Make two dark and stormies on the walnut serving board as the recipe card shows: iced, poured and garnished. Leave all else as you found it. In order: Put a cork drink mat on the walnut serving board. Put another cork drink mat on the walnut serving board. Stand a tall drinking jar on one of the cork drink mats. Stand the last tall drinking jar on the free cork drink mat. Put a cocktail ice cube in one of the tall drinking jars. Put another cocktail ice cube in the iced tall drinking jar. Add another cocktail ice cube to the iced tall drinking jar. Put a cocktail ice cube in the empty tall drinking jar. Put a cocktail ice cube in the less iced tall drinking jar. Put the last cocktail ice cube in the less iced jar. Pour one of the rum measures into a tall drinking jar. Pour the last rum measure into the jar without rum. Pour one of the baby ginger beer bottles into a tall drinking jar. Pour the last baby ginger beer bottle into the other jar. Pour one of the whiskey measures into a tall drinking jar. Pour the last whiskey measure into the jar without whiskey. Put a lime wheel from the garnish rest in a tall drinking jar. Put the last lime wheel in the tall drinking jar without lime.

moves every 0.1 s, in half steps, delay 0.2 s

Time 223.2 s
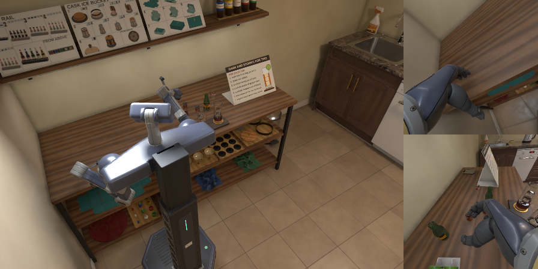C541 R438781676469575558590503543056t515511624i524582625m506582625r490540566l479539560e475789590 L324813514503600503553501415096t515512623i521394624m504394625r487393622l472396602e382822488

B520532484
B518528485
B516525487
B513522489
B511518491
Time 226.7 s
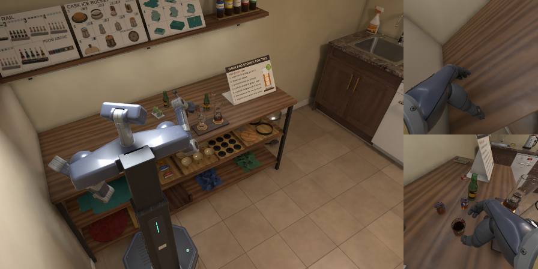C541 R463805664475586544587500549056t515511624i524582625m506582625r490540566l479539560e472806566 L297813524503600502545501411096t515512623i521394624m504394625r487393622l472396602e350822494

hold
hold
hold
R497508503500498498500
R494520511
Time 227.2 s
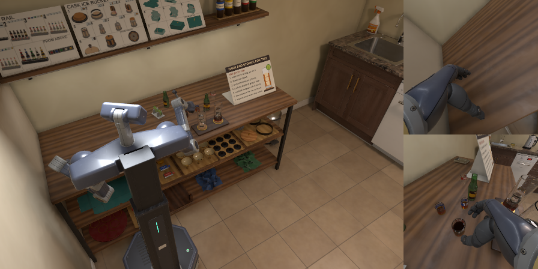C541 R463805664475586544587500549056t515511624i524582625m506582625r490540566l479539560e472806567 L297813524503600502545501411096t515512623i521394624m504394625r487393622l472396602e350822494

R491532514
R488536518
R488538516
R491534514e498500502
R492526510
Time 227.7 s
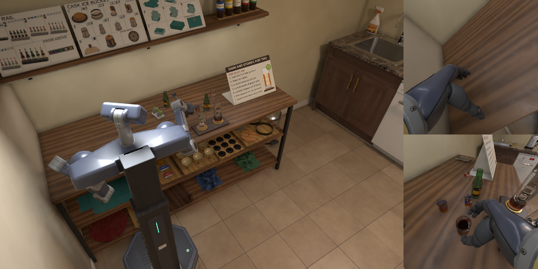C541 R460812668475587543587500550056t515511624i524582625m506582625r490540566l479539560e471807566 L297813525503600502545501411096t515512623i521394624m504394625r487393622l472396602e350822494

R496514507
R497506503
R498500500
hold
Rt500504500i499496500m500496500
